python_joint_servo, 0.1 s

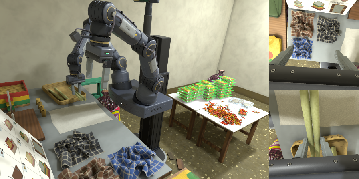R joints -8 32 13 106 -33 54 -50, 441 -117 862, 0 -1 -100, 100 3 0, 31. L joints 9 36 -3 23 -17 109 -20, 557 418 1152, 10 0 -99, 0 -100 0, 110. Torso joints 446. Base. Camera 836 997 1390, -57 -72 -39, -80 59 7
right.servo_j([-0.137, 0.567, 0.219, 1.851, -0.585, 0.938, -0.870])
right.gripper.move(0.031)
left.servo_j([0.157, 0.630, -0.049, 0.405, -0.304, 1.909, -0.342])
left.gripper.move(0.110)
torso.move(0.446)
base.move(0.000, 0.000, 0.000)

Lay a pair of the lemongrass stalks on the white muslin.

right.servo_j([-0.238, 0.641, 0.224, 1.787, -0.576, 0.962, -0.756])
right.gripper.move(0.028)
